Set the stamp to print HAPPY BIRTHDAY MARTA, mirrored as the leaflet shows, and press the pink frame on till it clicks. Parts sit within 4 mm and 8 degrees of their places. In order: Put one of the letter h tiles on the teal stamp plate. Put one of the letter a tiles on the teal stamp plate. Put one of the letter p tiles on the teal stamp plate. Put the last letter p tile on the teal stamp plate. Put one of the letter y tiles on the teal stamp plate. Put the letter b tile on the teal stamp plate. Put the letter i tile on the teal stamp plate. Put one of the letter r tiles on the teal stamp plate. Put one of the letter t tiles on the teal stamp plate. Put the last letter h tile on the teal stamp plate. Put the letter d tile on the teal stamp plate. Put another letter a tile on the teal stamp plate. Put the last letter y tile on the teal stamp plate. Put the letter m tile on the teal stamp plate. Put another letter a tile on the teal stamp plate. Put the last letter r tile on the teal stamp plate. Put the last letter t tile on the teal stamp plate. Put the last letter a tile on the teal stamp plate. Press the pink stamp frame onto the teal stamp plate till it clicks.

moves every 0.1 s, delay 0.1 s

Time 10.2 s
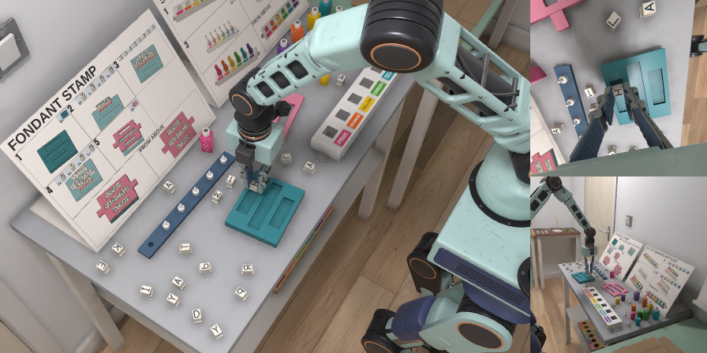C557 R496776425500600500590500456018e543637394

R500504503
R500506501
R500506500
R500505500
R500506501
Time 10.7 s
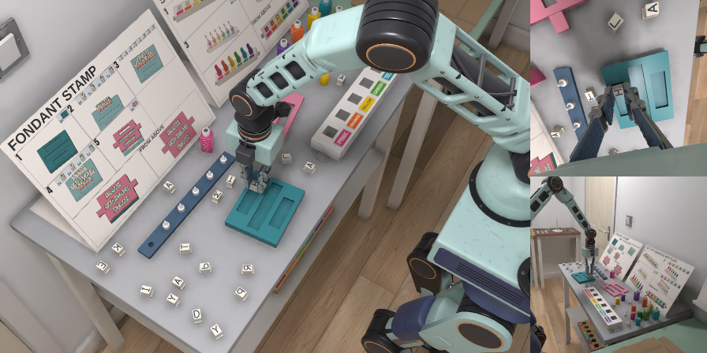C557 R496778426500600500590500456018e542639395

R500506502
hold
hold
R500501501500500500510
R500501501500500500508
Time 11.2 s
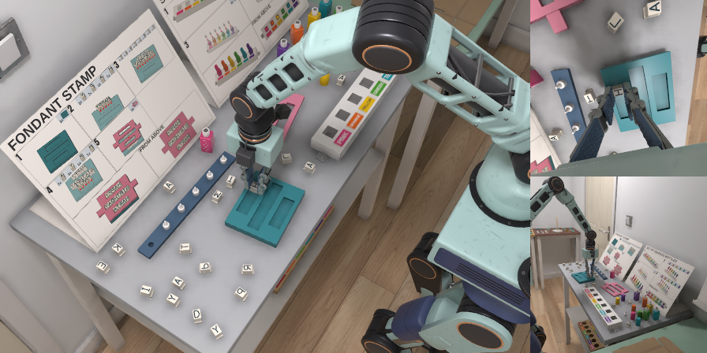C557 R497780427500600500590500456018e541640396

R500501500
hold
R500495500
R500485500
R506480502
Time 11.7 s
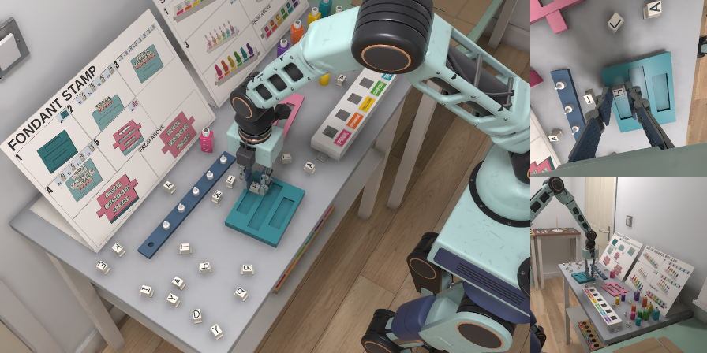C557 R497779427500600500590500456026e541639396

R515482506500501500500
R524487511
R533493516500502500500
R539498519
R541500519500502499500
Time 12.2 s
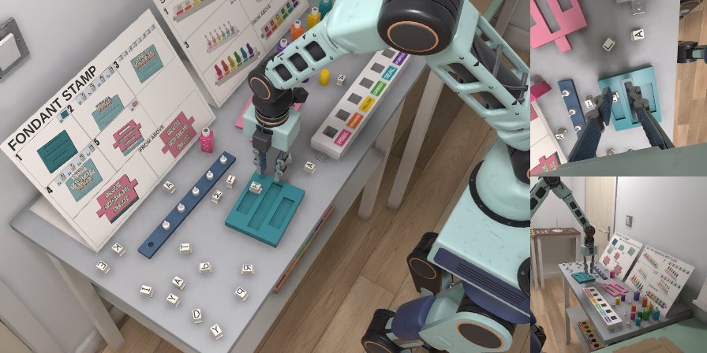C557 R506771431499600500589501454026e549631398

R537502517500502499500
R530505514
R521508511500501500500
R512509506
R506507502
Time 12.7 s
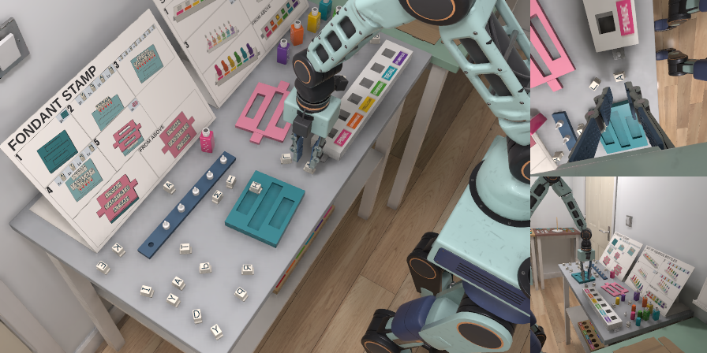C557 R524773439499600500588501452026e555627406

hold
hold
hold
R500506500
R500513501
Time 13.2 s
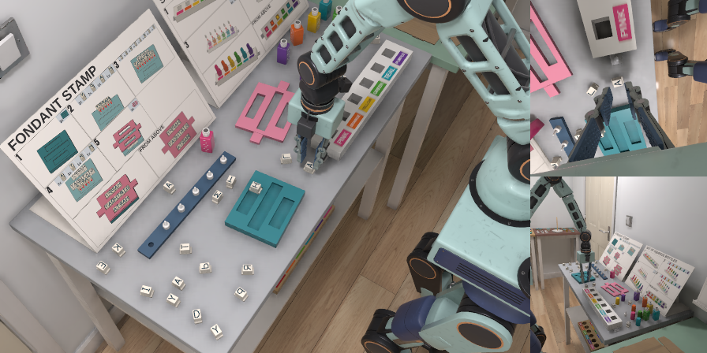C557 R526775440499600500587501451026e555628407

R499517501
R500516500
R500511500
R500506500
hold
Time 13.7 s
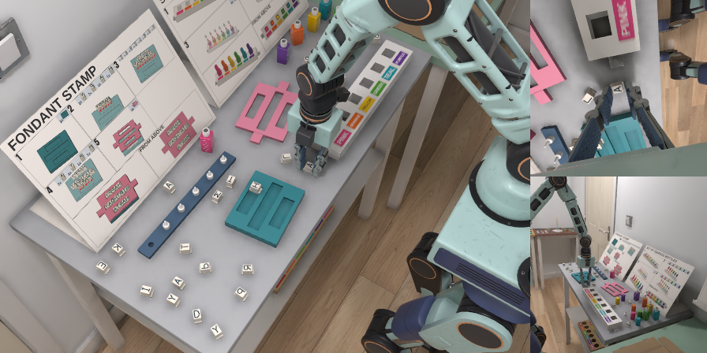C557 R526782440499600500587500451026e550632411

hold
hold
R500500500500500499486
hold
hold
hold
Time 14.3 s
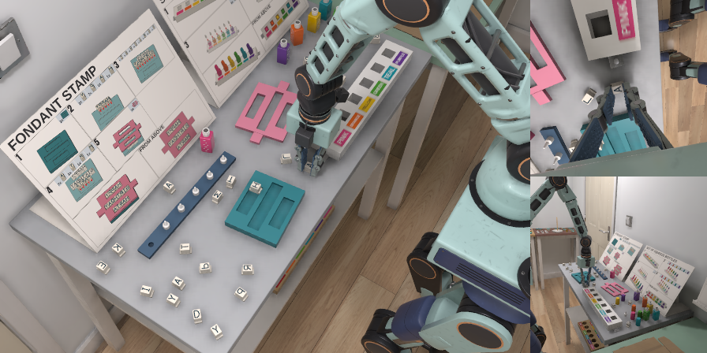C557 R526783440500600500587500451019e550633410

hold
R500500500
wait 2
R500493500
R500485500
R497477498
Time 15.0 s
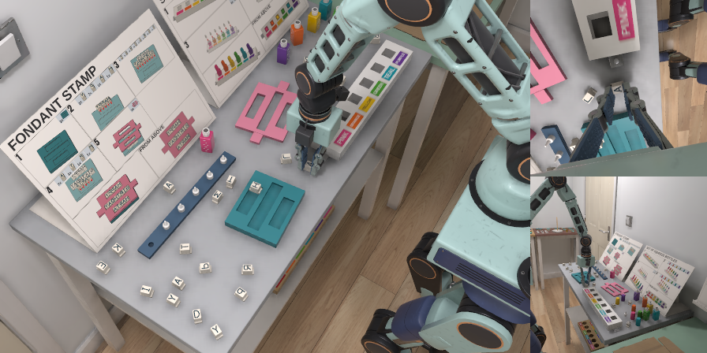C557 R526781440500600500587500451018e550632410

R492473495500499500500
R479478487
R466486480501499500500
R459493476501498500500
R458497475500498500500
